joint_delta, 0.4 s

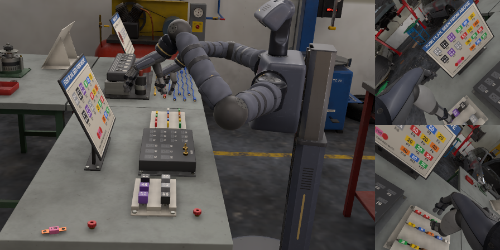R joints 89 58 -80 122 -117 77 -123, 516 -195 980, 0 0 -100, 99 16 0, 21, tips 15 29 124, 23 64 125, 6 64 125, -10 40 66, -22 39 59. L joints 96 74 -56 114 85 -97 37, 462 355 1146, 0 0 -100, -100 0 0, 96, tips 15 12 123, 21 -106 124, 4 -106 125, -13 -107 122, -28 -104 102. Torso joints 632. Base. Camera 102 1726 1554, 15 -93 -35, -98 -18 5

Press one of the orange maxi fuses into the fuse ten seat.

R443597489482501391384501t500499500i500502500m500501500r500500500l500500500 L500500500500499500500500
